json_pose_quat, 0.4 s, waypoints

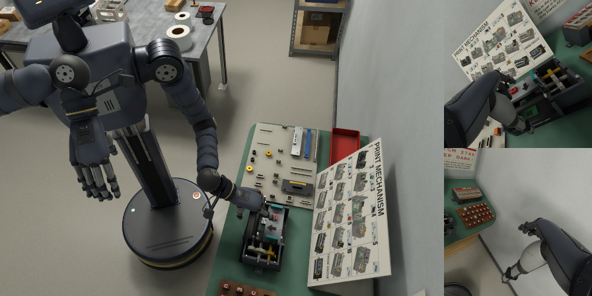R 435 73 476, 0 0 -100, 100 0 0, 96, tips 15 -12 123, 21 106 124, 4 106 125, -13 107 122, -28 104 102. L 447 405 84, 14 22 -96, -41 -87 -26, 69, tips 15 11 123, 15 -104 124, 6 -43 74, -10 -40 66, -22 -39 60. Base. Camera 861 269 1020, -61 7 -79, 22 97 -8
{"right": {"position": [0.435, 0.073, 0.476], "rotation": [0.000, -0.707, -0.707, 0.000], "gripper": 0.096, "thumb": [0.015, -0.012, 0.123], "index": [0.021, 0.106, 0.124], "middle": [0.004, 0.106, 0.125], "ring": [-0.013, 0.107, 0.122], "little": [-0.028, 0.104, 0.102]}, "left": {"position": [0.447, 0.405, 0.084], "rotation": [0.126, -0.966, 0.220, -0.045], "gripper": 0.069, "thumb": [0.015, 0.011, 0.123], "index": [0.015, -0.104, 0.124], "middle": [0.006, -0.043, 0.074], "ring": [-0.010, -0.040, 0.066], "little": [-0.022, -0.039, 0.060]}, "base": [0.000, 0.000, 0.000]}

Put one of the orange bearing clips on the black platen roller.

{"right": {"position": [0.434, 0.073, 0.476]}, "left": {"position": [0.441, 0.408, 0.113], "rotation": [0.122, -0.958, 0.257, -0.035], "gripper": 0.039, "thumb": [0.015, -0.013, 0.125], "index": [0.015, -0.084, 0.126], "ring": [-0.010, -0.040, 0.065], "little": [-0.021, -0.039, 0.060]}}
